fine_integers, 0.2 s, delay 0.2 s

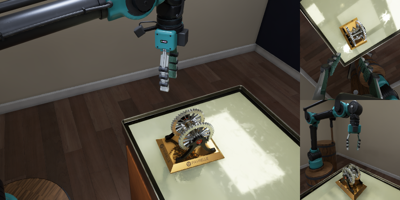R 581 411 260, 5 -3 -100, 0 -100 3, 62. Camera 754 -167 701, -28 70 -66, 93 37 0
58082,41132,26019,31090,-34,836,6180

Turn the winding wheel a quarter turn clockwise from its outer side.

67036,41307,24583,30853,-48,1600,5970
